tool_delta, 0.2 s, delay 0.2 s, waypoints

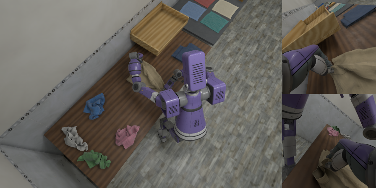R 281 1522 701, -16 97 -20, -66 -25 -71, 0, tips 13 37 124, 22 50 126, 1 51 126, -12 47 122. L 17 1447 1012, -2 100 -3, -47 -3 -88, 0, tips 17 -38 125, 21 -51 126, 8 -50 127, -13 -47 122. Base. Camera 1583, 2 91 41, 100 -2 0

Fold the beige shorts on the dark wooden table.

R499495508487501500500t506532485i496480490m503488493r500500500 L507466540495499500500t503466483i498521490m496512493 B500500500
